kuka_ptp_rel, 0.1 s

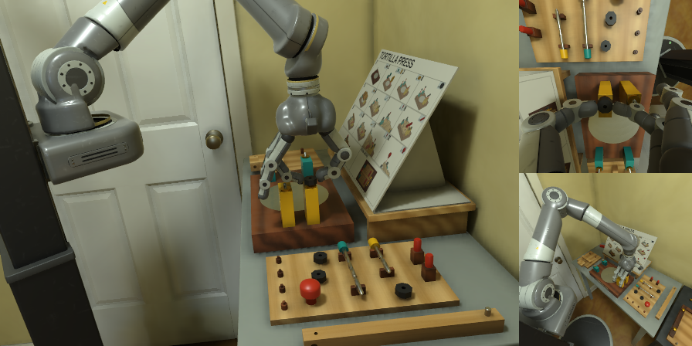R joints -4 52 -67 115 40 68 106, 389 -355 142, 0 0 -100, -79 61 0, 23, tips 0 -25 157, 30 95 176, 0 21 161, -30 94 176. Torso joints 860. Base. Camera -100 -926 461, 51 78 -36, 81 -58 -11

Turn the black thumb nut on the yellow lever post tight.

PTP_REL {A1 1.56, A2 -2.35, A3 2.59, A4 -0.05, A5 -2.06, A6 -2.47, A7 -9.53}
GRIP(31.5)
SET_thumb({thumb_x 0.0, thumb_y -3.6, thumb_z -0.1})
SET_index({index_x 0.0, index_y 9.0, index_z -4.0})
SET_middle({middle_x 0.0, middle_y 3.8, middle_z -0.9})
SET_ring({ring_x 0.0, ring_y 9.1, ring_z -4.0})
